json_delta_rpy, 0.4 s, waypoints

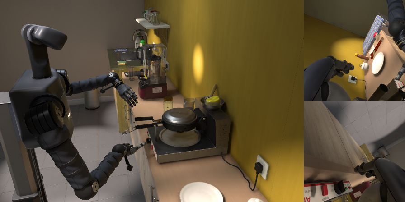R 461 180 922, 86 51 -8, -42 60 -68, 96, tips 16 -12 123, 21 102 125, 4 106 125, -13 107 121, -28 104 102. L 449 286 1152, 51 -35 -79, 5 92 -38, 96, tips 15 12 123, 21 -106 124, 4 -106 126, -13 -106 122, -28 -104 102. Camera 256 -1082 1773, 21 89 -40, 97 -23 -2

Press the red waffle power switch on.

{"done": true}
